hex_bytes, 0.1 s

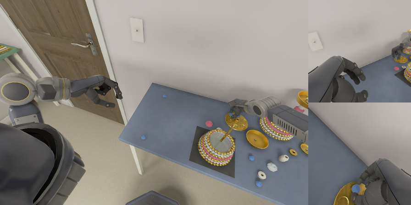R 425 606 431, 0 100 0, 19 0 98, 10, tips 15 30 125, 15 66 125, 7 44 74, -10 40 66, -21 39 60. L -133 347 305, 57 82 -4, -49 30 -82, 19, tips 15 -30 124, 24 -64 125, 6 -64 125, -10 -40 66, -21 -40 59. Base. Camera 630, 0 76 65, 100 0 0

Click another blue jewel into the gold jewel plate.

800800800800800800F648018108008017EC800800800800800800800800800800800800800800800800CBF800800800800800800800800800800800800800800800800800800
